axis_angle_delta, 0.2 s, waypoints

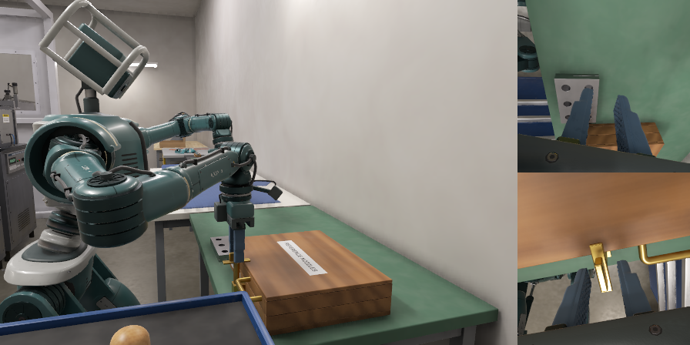R 381 -279 99, 0 0 -100, 14 -99 0, 30. L 406 147 173, 14 -24 -96, 99 -2 15, 24. Base. Camera 307 -991 387, 17 97 -15, 99 -17 1

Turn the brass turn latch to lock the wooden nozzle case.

right position: 0.0 0.0 1.0; gripper: 7.0
left position: 0.0 0.0 0.0
base: 0.0 0.0 0.0
